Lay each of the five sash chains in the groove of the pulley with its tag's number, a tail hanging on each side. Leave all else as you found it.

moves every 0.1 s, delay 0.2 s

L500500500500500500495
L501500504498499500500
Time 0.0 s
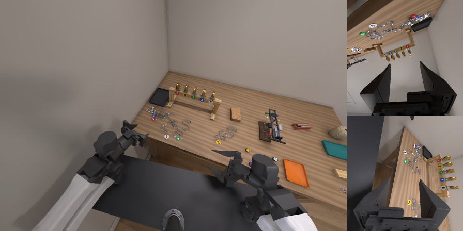C553 R540637290442554561525441577075 L459638328552526582422474557075

L503499511495498500483
L507498523489496501500
L511497536484493501482
L515497549478490501500
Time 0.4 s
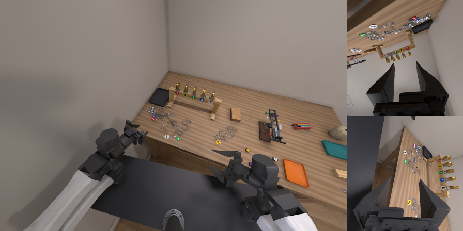C553 R540637290442554561525441577075 L460638332549533581421477557056

L517499559474487501490
L519506564474486501500
L519517566476487502500
L517528559482491502500
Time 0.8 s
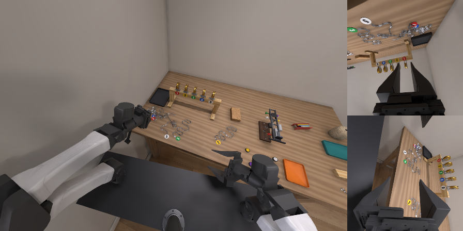C553 R540637290442554561525441577075 L465637349539554574415490552028

L513533549489495502500
L510531536494498502500
L508523526497499501500
L505514516
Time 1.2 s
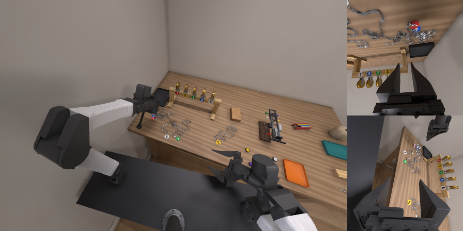C553 R540637290442554561525441577075 L471647369531570565410498544028

L502506509
L501502504
hold
hold
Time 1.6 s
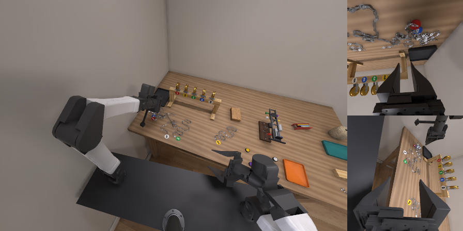C553 R540637290442554561525441577075 L472652374530571564410498544028

L498500503500497500500
L494500504500494500497
L486501507500488500500
L478503509500481500500
L470505511500474500500
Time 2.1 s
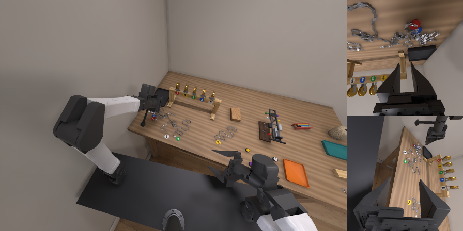C553 R540637290442554561525441577075 L472652375528571565409498541025

L464505513501469500500
L463505513501469500500
L466504512501471500497
L472504509500477500500
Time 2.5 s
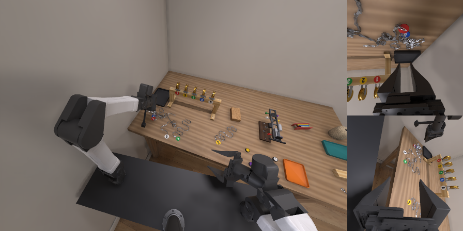C553 R540637290442554561525441577075 L460654379503571570400498507025

L479503506500483500500
L487503503500490500500
L494502501500495500500
hold
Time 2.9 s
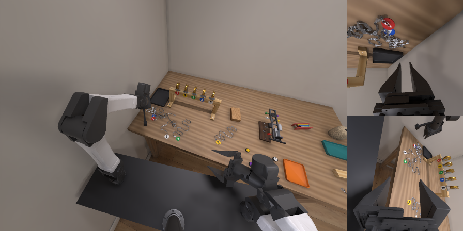C553 R540637290442554561525441577075 L450655382485571569402498480022

L498500500
hold
L498504501
L497509504500498500500
L496518508500497500500
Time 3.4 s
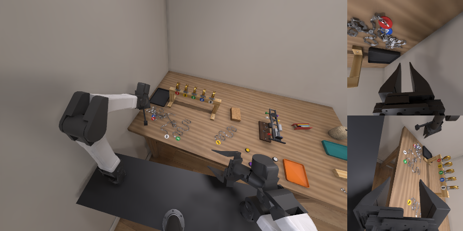C553 R540637290442554561525441577075 L449655383483571569402498478022

L495527512500496500500
L494532514501496500500
L494533515501496500500
L495530512
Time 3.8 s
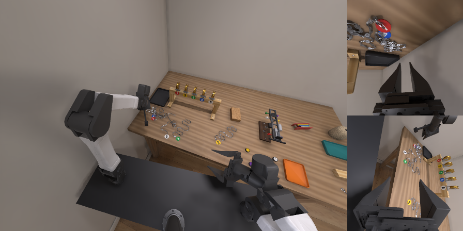C553 R540637290442554561525441577075 L448661385482571568403498476022

L497525508
L498519506
L499515504
L499511502
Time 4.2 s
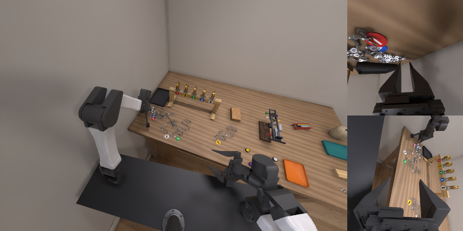C553 R540637290442554561525441577075 L447673389480571567404498473022

hold
hold
L499503499499500501478
hold
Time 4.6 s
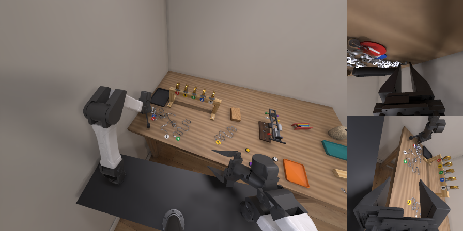C553 R540637290442554561525441577075 L446676390480570568404499473022

L500503499
hold
hold
hold
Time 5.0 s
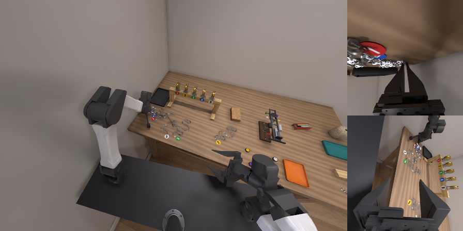C553 R540637290442554561525441577075 L446676390479570568404498473006

L499495498
L499486499500500500500
L499470499
L498455501501500500500
L498441501502500501500
L499432500503502501500
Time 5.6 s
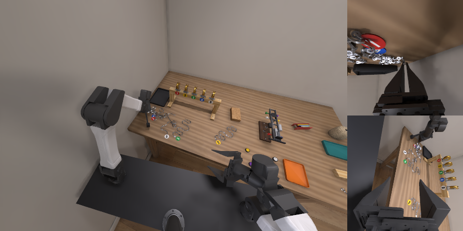C553 R540637290442554561525441577075 L446671390479570568404498473006

L500428499504505502500
L503426497504508502500
L506425496506511502500
L509425495507514502500
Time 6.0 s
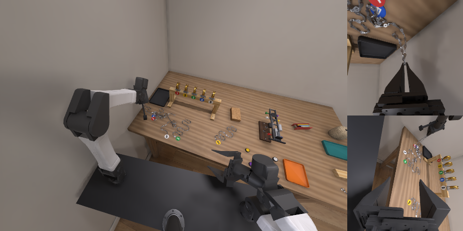C553 R540637290442554561525441577075 L446648390480567571403498475006

L514427495508516502500
L521428494508517501500
L531433492507518500500
L542439490507519500500
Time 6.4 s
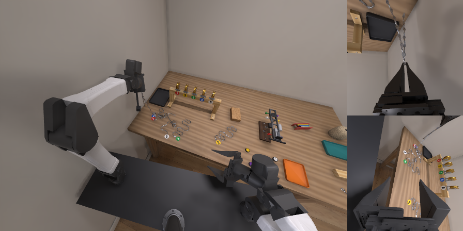C553 R540637290442554561525441577075 L449620389491560579400497491006

L553450487507519500500
L562461486506518500500
L567472484505516499500
L571479484504516499500
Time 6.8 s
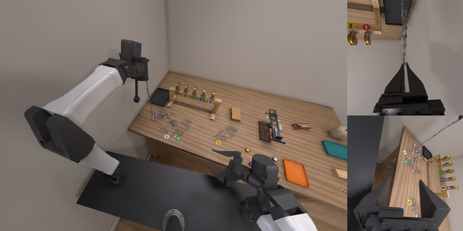C553 R540637290442554561525441577075 L464598386510552585401497514006

L572484484503515499500
L572485485503514499500
L572486485503514499500
L572486485504514499500
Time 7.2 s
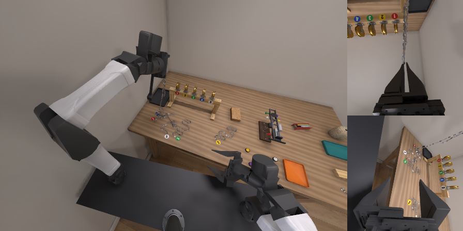C553 R540637290442554561525441577075 L494588380531547583407497537006

L572486487506514497500
L570487490508513495500
L561489498514509492500
L549491505519506488500
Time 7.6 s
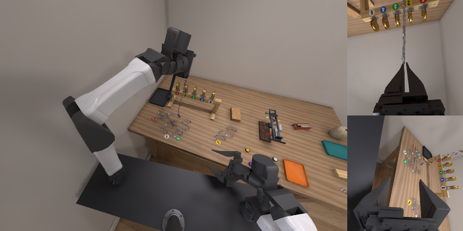C553 R540637290442554561525441577075 L517583375545543578414497551006

L535493510521503486500
L523495511519501487500
L515494509516500489500
L511494508514499491500
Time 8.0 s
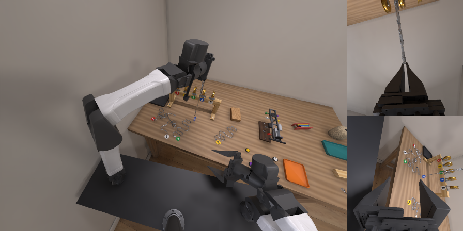C553 R540637290442554561525441577075 L537581375557520580419497559006

L508495506511499493500
L506496505508499495500
L504498503504500497500
L502498502502500498500
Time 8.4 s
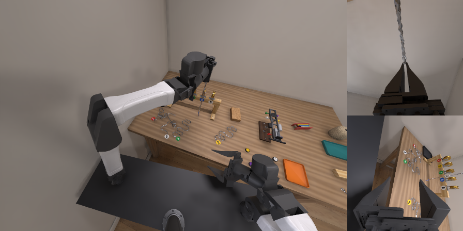C553 R540637290442554561525441577075 L542580378558498581419496558006

hold
hold
hold
hold
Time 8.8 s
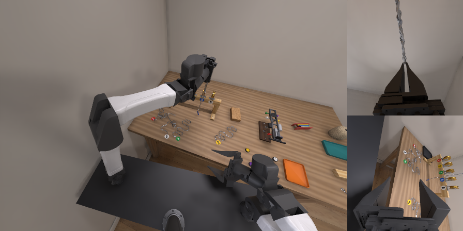C553 R540637290442554561525441577075 L542580379558496581419497558006

hold
hold
hold
hold
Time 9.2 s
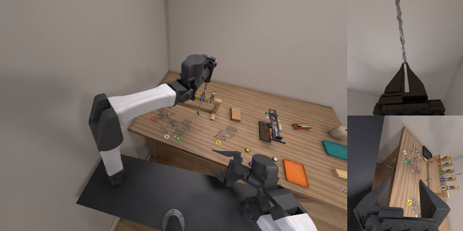C553 R540637290442554561525441577075 L542580379558496581419497558006

hold
hold
hold
hold
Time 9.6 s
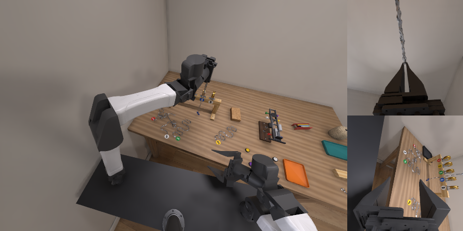C553 R540637290442554561525441577075 L542580379558496581419497558006

hold
hold
hold
L503500506
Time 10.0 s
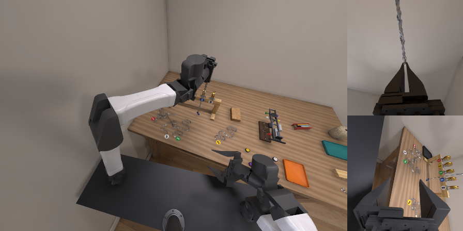C553 R540637290442554561525441577075 L542580379558496581419497558006

L505502513
L510502523502500499500
L512500531
L514499537502500498500
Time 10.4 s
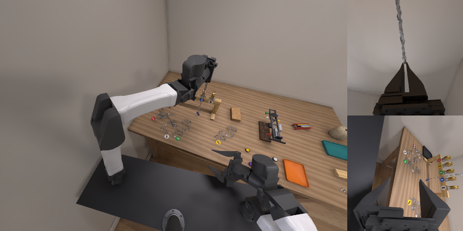C553 R540637290442554561525441577075 L544581382558496581418497558006

L514500538502500498500
L515505539
L515513537500501500500
L510530526497501503500
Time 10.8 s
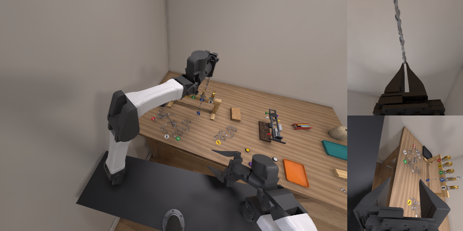C553 R540637290442554561525441577075 L549581395557493582418497557006

L506547514493501505500
L503557508491500506500
L504558507491500506500
L504553509492500505500
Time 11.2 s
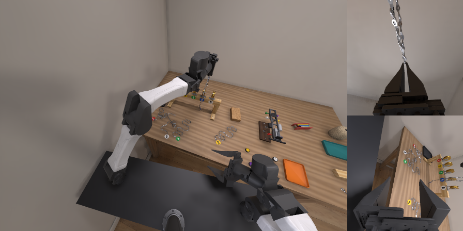C553 R540637290442554561525441577075 L552593404558499582418496558006

L505548512494500504500
L505544514495500503500
L506539514496501502500
L505530512497501501500
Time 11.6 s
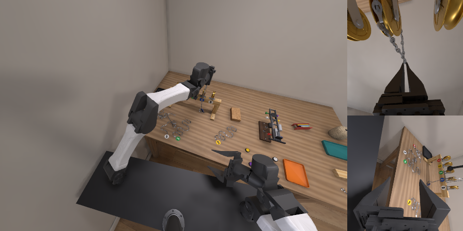C553 R540637290442554561525441577075 L553610407557509581418496558006

L504522509498500501500
L502513506
L501507503499500500500
hold
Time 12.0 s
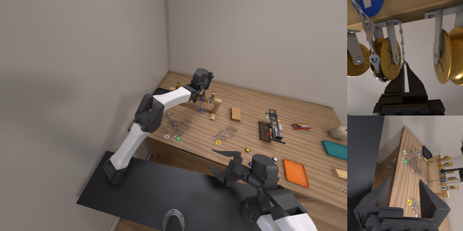C553 R540637290442554561525441577075 L555622411557514581419496558006

L500501500
hold
hold
hold
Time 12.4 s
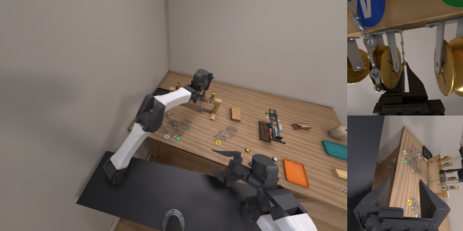C553 R540637290442554561525441577075 L555623412557514581419496558006

hold
hold
hold
hold
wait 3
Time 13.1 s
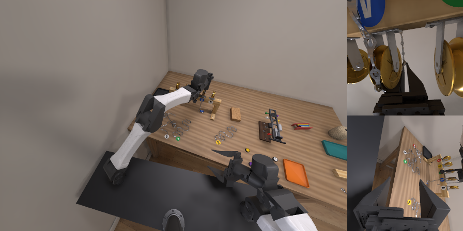C553 R540637290442554561525441577075 L555623412557514581419496558006

hold
hold
hold
hold
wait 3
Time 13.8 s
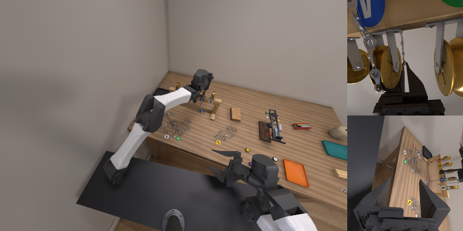C553 R540637290442554561525441577075 L555623412557514581419496558006

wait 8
L500501500499500500522
hold
hold
hold
L499501499
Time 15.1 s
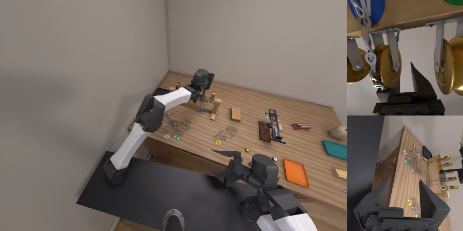C553 R540637290442554561525441577075 L555623412557515581419496558028

L496499495
L491494488
L484484478499500500500
L477477469499500500500
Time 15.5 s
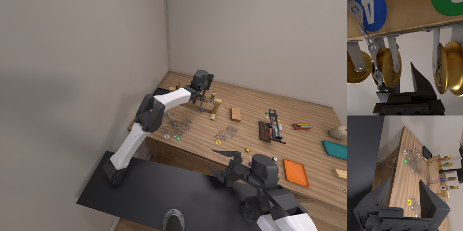C553 R540637290442554561525441577075 L554624411557516581419496558028

L472476461498500501500
L468480454497500501500
L465491448494500503500
L464503444492501505500
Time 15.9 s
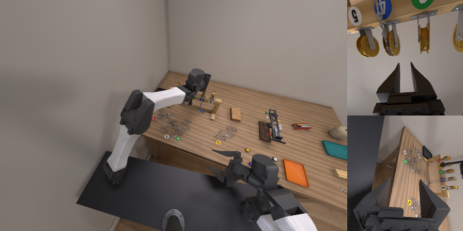C553 R540637290442554561525441577075 L546617399557518580419496559028

L477517439489505508500
L493528436488510510500
L517535440488517511500
L535537445488521511500
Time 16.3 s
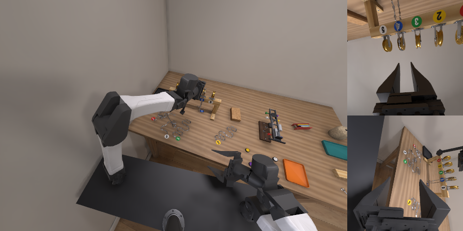C553 R540637290442554561525441577075 L536619377559531575422496563028

L545537450489524511500
L548539452490525513500
L549540452491526514500
L547540453493525514500
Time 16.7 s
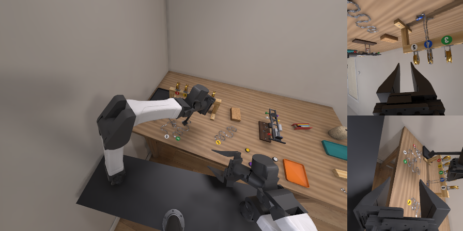C553 R540637290442554561525441577075 L548632357571549551442497582028

L542536457494522513500
L536531463495519511500
L527524472497515509500
L518518480498511506500
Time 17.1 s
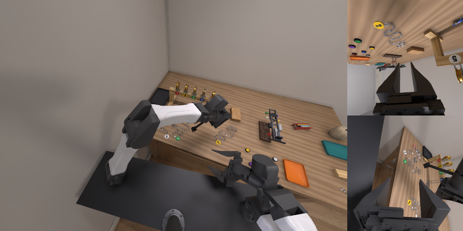C553 R540637290442554561525441577075 L566645341572564525470498595028

L509511489499506504500
hold
L501502498
hold
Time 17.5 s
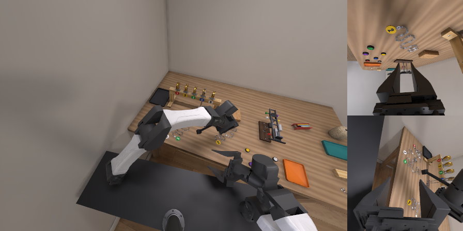C553 R540637290442554561525441577075 L572651335570570515481498598028

L500503499
L501506500500503501500
L503511501500506500500
L506518501500511500500
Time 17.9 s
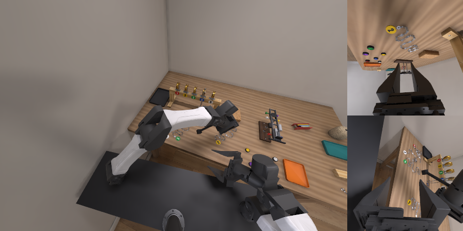C553 R540637290442554561525441577075 L572651335570570515481498598028

L509523503500514499500
L512527505500516499500
L513530505500517498500
L512530505500516499500
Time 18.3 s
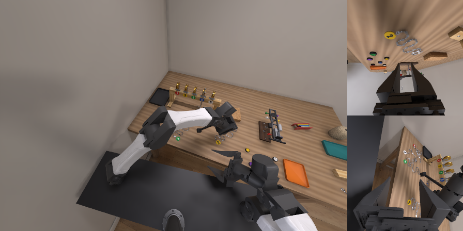C553 R540637290442554561525441577075 L574658336572570505495498600028

L509529503500514499500
L506527502499509500500
L504525500499505500500
L502520499
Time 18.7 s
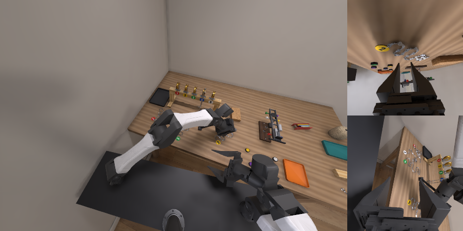C553 R540637290442554561525441577075 L579668337573568491514498599028

L502515500
hold
hold
L500504500500501500472
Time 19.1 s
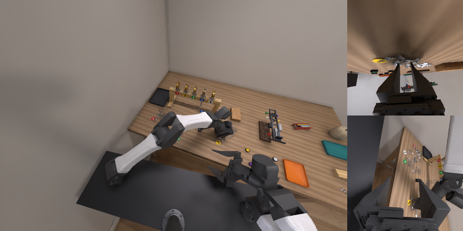C553 R540637290442554561525441577075 L580674337572568489516499599028

hold
hold
hold
hold
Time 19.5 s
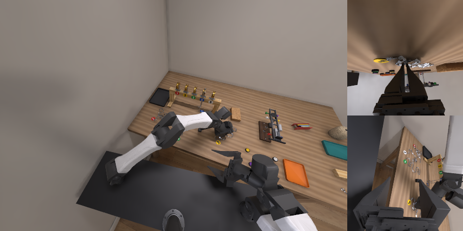C553 R540637290442554561525441577075 L580675337572568487517500599006

hold
L501496502502500499500
L501487502502500498500
L501471502501500496500
L502456501501500493500
L502442500500499491500
L502433499499498490500
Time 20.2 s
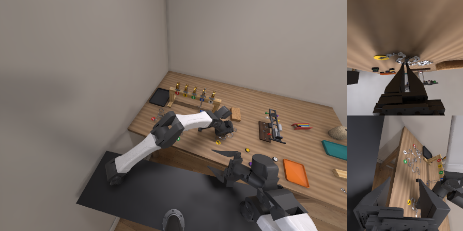C553 R540637290442554561525441577075 L580670337574567488517499599006

L500428500499495489500
L497426501499491489500
L494426503499486490500
L492425505500483490500
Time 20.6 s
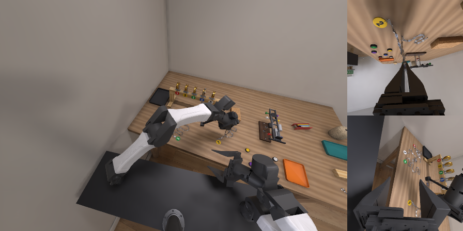C553 R540637290442554561525441577075 L580648337581557490514497599006

L488425507500480491500
L485426509501479491500
L478430515501477492500
L469437520501476494500
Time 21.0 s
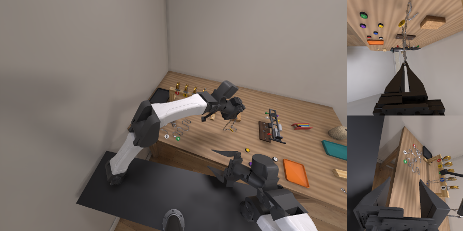C553 R540637290442554561525441577075 L577621339588547507493497600006

L460446526501475496500
L452454532501475498500
L447465537500475499500
L443474539500476500500
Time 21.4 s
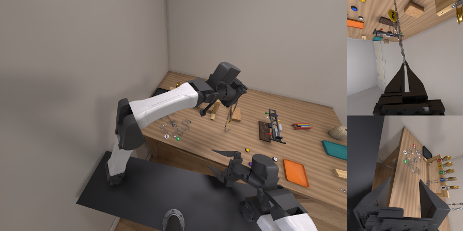C553 R540637290442554561525441577075 L565595347584540538460497591006

L440479540499477501500
L439482540499477501500
L438482540498477501500
L440481540499478500500
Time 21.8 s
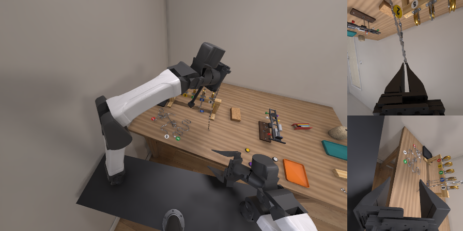C553 R540637290442554561525441577075 L546587360570540559437497578006

L448483540503481497500
L458486540508485494500
L472490536513490492500
L483492531516495491500
